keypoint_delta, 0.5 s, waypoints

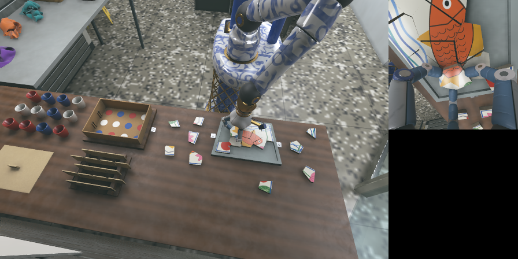R 184 727 441, -1 100 1, -88 -1 -48, 45, tips 0 -30 134, 27 16 134, -27 15 134. Base. Camera 753, 0 85 53, 100 0 0

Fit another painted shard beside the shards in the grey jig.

R500500500505500503494500497t500497500i503502504m497502500 B500500500
